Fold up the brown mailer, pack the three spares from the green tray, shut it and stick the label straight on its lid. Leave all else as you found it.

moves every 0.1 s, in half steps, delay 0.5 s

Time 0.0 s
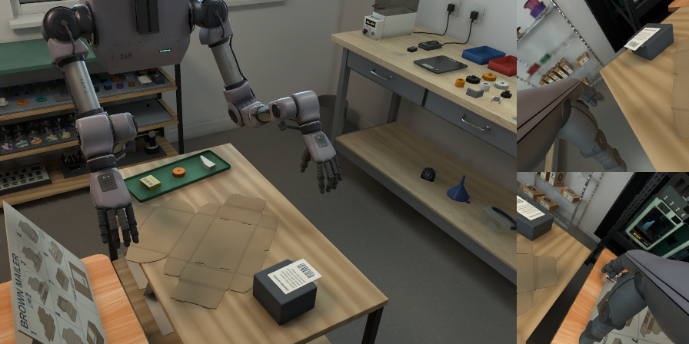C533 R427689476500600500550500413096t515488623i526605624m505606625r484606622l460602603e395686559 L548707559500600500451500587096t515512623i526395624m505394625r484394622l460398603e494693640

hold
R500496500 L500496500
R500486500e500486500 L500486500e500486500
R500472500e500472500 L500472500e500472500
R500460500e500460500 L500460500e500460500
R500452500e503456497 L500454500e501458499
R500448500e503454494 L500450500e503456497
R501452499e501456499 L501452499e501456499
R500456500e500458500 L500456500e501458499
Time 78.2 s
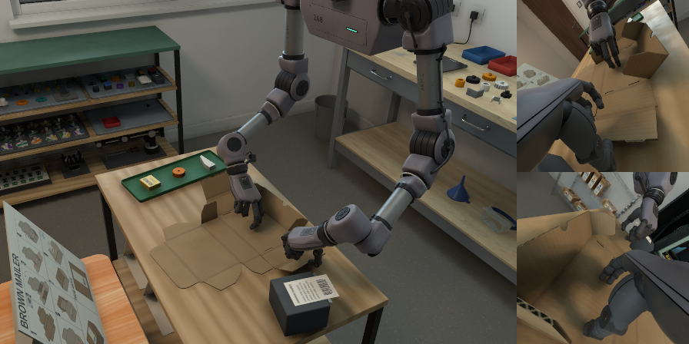C533 R499738549489599488560497420073t515500624i524586625m505589625r489541564l473537558e533662630 L534732502490599504588511455031t514486608i524423610m505457574r489460566l473462559e617659531

L476464538t500500501
L473468541
L472474542t500499499m500501499
L473482538
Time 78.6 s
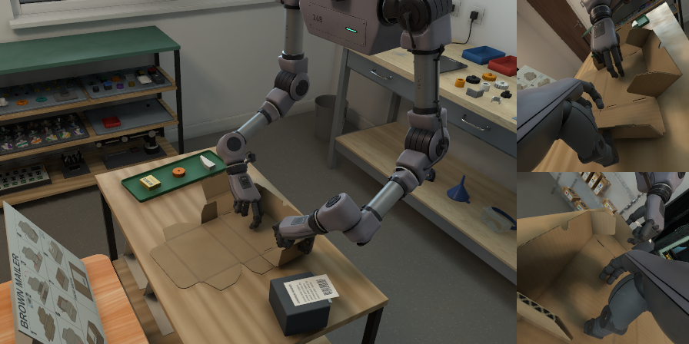C533 R499738550488599489559498420071t515503624i524590625m505589625r489541565l473537558e533662630 L528731510489599505590512458026t518481607i524423610m505457574r489460566l473462559e615660536

L482490529
L494496515t499500500
L511502492
L533506465t499501501
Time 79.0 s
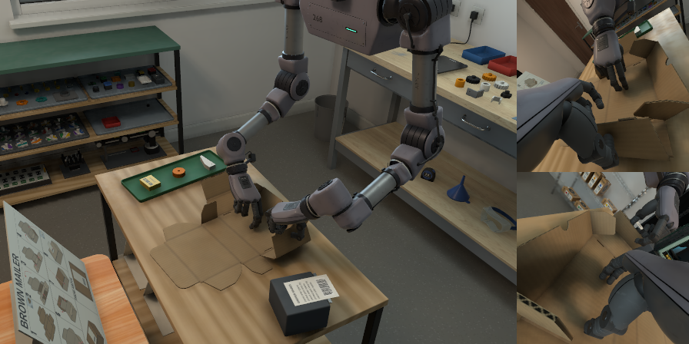C533 R499738550489599489559498420072t515502624i524589625m505589625r489541565l473537558e533662630 L522723517489599505590512458029t517483608i524423610m505457574r489460566l473462559e613661543

L548502444
L553494437
L533486432t500501500
L499482420
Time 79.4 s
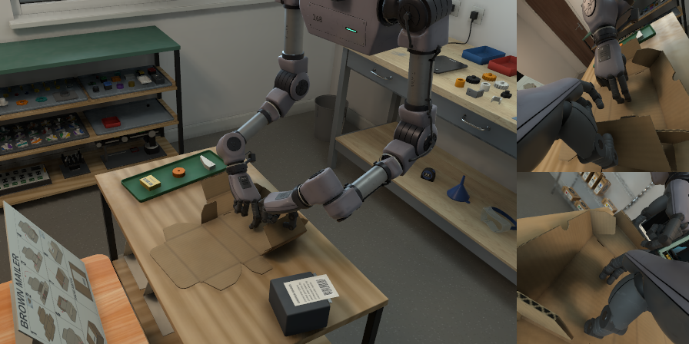C533 R499738550488599489559498420071t515502624i524589625m505589625r489541565l473537558e533662630 L519721522489599505590512458028t516483607i524423610m505457574r489460566l473462559e612661545

L457488424500502500500
L426502439500506500500
L420532468
L435564497499502498500
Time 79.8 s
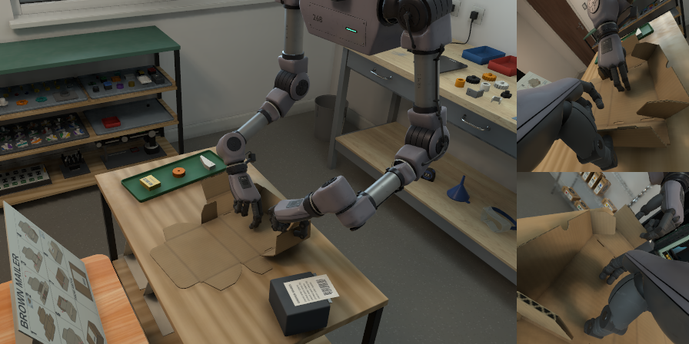C533 R499738550488599489559498420071t515502624i524589625m505589625r489541565l473537558e533662630 L528720510489599505590512458029t516484608i524423610m505457574r489460566l473462559e619659533

L461590515
L479604516
L494590512
L503554508
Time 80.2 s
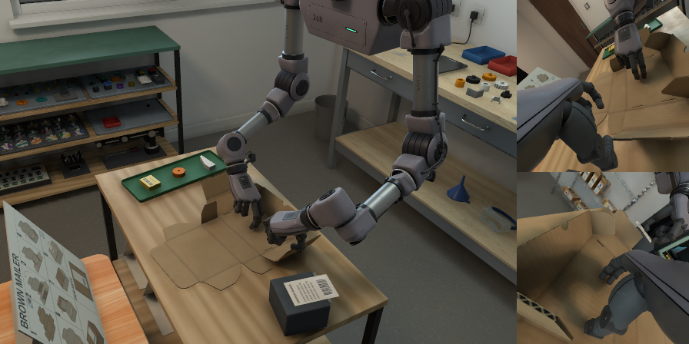C533 R499738550488599489559498420072t515502624i524589625m505589625r489541565l473537558e533662630 L517720495488599506589513456029t515484608i524423610m505457574r489460566l473462559e603659523

L505526504
hold
hold
hold
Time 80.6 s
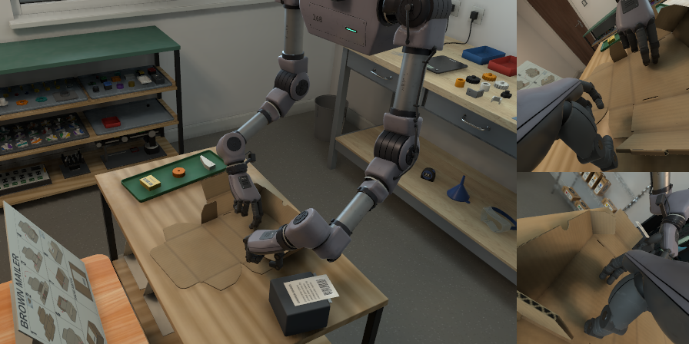C533 R499738550488599489559498420071t515502624i524589625m505589625r489541565l473537558e533662630 L509736496489599506589512455029t515484608i524423610m505457574r489460566l473462559e591659523

L498506511
L493504518t498500501
L490504523
L490502523501500502500
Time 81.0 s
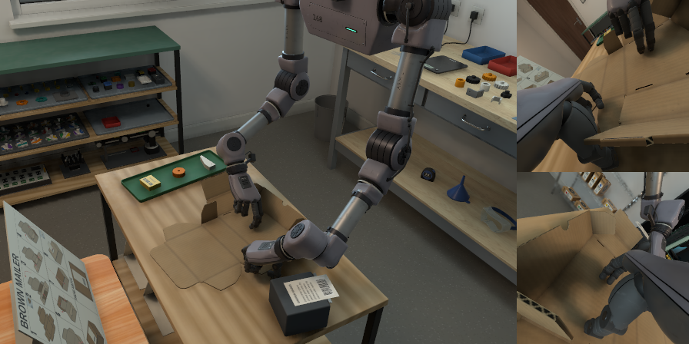C533 R499738550488599489559498420071t515502624i524589625m505589625r489541565l473537558e533662630 L509743496489599505589512455029t516484608i524423610m505457574r489460566l473462559e587659522

L493498518505500506500
L497492515508500514500t501498500
L498486514511500517500t502496499
L497480512511500517500t503495498
